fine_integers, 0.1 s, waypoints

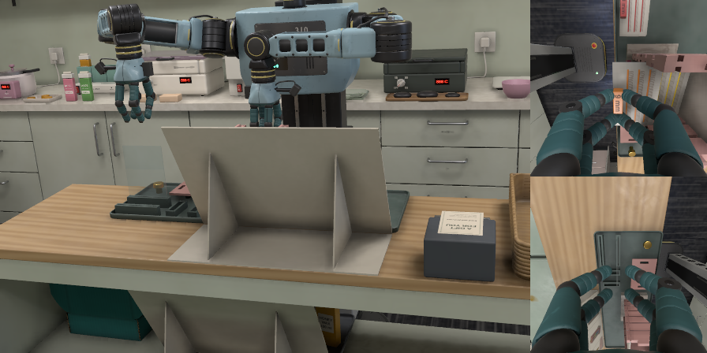R 492 -277 234, 0 0 -100, -100 -1 0, 16, tips 19 -16 131, 19 16 131, -19 16 131, -19 -17 131. L 344 -9 148, 1 -1 -100, 100 -2 1, 6, tips 18 10 130, 19 -12 130, -19 -6 130, -19 4 130. Base. Camera 1896 513 555, -90 -31 -30, -30 95 -7
49213,-27720,23379,-22286,22113,30,1627,1867,-1624,13064,1857,1622,13105,-1857,1614,13066,-1857,-1658,13104,34450,-925,14823,22350,21943,7,615,1839,1020,12973,1857,-1215,13048,-1857,-577,13005,-1857,365,12998,0,0,0

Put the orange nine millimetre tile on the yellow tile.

49254,-27729,23349,-22291,22114,34,1621,1868,-1679,13070,1857,1709,13041,-1857,1660,13067,-1857,-1734,13034,34987,-983,14922,22400,22187,-157,0,1856,-1236,11719,1757,2486,10448,-1857,2716,10499,-1857,-2957,10388,-23,-4,0
